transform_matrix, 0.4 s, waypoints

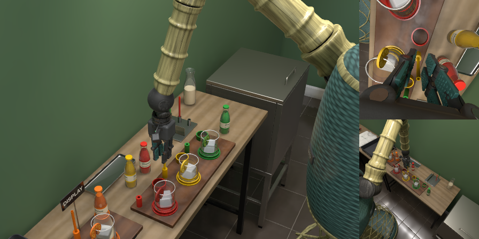R 633 -263 976, 0 0 -100, 91 -42 0, 22. Base. Camera 463 911 1946, 8 -82 -57, -100 -9 0
matrix: 0.417 0.909 0.002 0.633 0.909 -0.417 -0.002 -0.263 -0.001 0.003 -1.000 0.976; gripper: 0.022
base: 0.000 0.000 0.000

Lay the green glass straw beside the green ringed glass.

matrix: 0.417 0.909 0.003 0.634 0.909 -0.417 -0.002 -0.284 -0.001 0.003 -1.000 1.030; gripper: 0.026
